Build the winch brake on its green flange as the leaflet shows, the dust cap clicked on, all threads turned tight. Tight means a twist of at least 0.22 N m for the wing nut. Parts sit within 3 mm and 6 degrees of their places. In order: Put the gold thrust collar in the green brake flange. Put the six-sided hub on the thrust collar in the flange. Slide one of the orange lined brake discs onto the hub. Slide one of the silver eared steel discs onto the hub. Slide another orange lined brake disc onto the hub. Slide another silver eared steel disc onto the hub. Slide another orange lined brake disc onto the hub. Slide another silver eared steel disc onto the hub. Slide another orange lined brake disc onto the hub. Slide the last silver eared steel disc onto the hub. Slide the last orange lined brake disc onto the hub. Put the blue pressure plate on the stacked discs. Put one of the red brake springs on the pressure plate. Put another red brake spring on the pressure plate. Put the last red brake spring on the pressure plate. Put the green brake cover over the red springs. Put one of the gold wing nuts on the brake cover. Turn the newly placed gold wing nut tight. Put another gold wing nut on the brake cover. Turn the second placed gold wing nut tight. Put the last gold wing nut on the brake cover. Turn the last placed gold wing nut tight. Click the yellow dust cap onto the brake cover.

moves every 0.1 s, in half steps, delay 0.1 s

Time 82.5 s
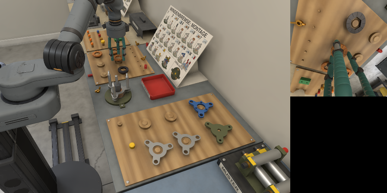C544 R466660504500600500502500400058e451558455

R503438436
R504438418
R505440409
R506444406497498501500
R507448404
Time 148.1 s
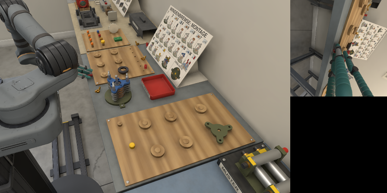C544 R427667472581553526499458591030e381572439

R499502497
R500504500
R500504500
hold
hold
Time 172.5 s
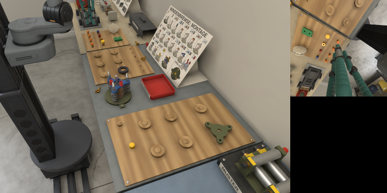C544 R424627548500600500504500400025e407521500

hold
hold
R534512504500498500505
R571522507
R595530511500496500500
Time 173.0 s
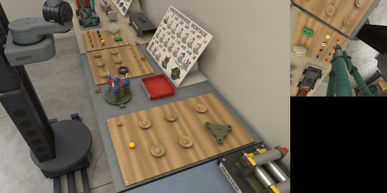C544 R426628548500600500504500400025e408521502

R601532510500496500500
R601532512500496500500
R601532512503496499500
R603534511503496499500
R603534511501496498500
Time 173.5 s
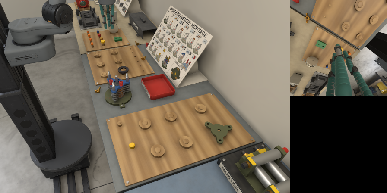C544 R453636551499600500508500400030e424529512

R603532513501494496500
R601532512
R601534512501496498500
R603536513501496498500
R602536515501494496500
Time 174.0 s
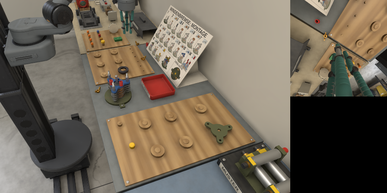C544 R480645553499600499512500401030e442543520

R601536512
R588534513503496499500
R576530511501496498500
R556522509
R534514506501498496500
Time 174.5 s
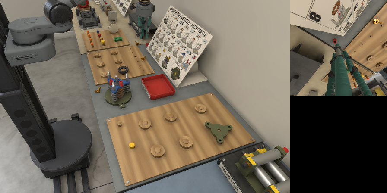C544 R505655556499600499516500401030e458565525

R518506503
hold
hold
hold
hold
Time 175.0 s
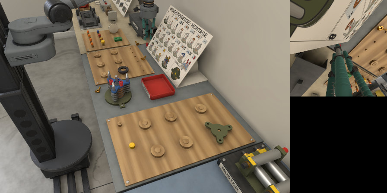C544 R509657557500600500517500401030e460570527

hold
R499510497500484500500
R497518495500468500500
R497522495500464500500
R500522494500470500500
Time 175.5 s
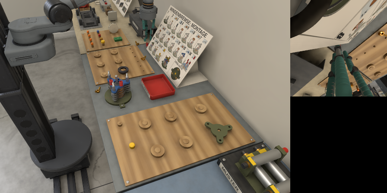C544 R509659556500600500531500405030e460570526

R499530496500482500500
R500536500
R499532502
R500520500
R500510500
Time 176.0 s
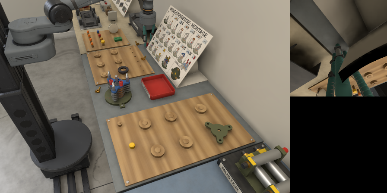C544 R509667556500600500542500409030e461574526

hold
hold
R500500500500500500470
hold
hold
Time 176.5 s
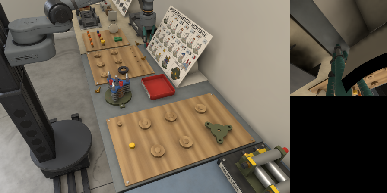C544 R509668556500600500542500409027e461575526

hold
hold
hold
hold
hold
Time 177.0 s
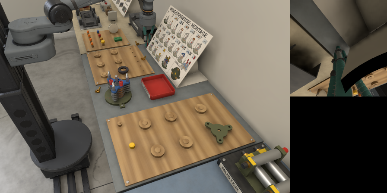C544 R509668556500600500542500409014e461575526

hold
hold
R500482500
R501462498
R497442495500502500500
R495430488499506502500
